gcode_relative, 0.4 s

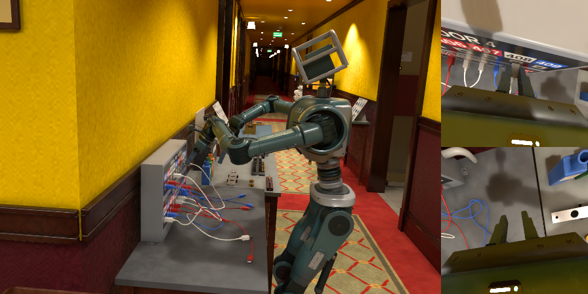R 457 -266 162, 34 0 -94, 0 -100 0, 29. L 578 -6 211, 57 1 -82, 0 -100 0, 15. Base. Camera 288 1739 645, 8 -98 -20, -99 -9 4

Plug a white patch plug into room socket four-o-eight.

T2 G91 G1 X6.2 Y-0.2 Z-0.4 A0.0 B0.0 C0.0 S0.0
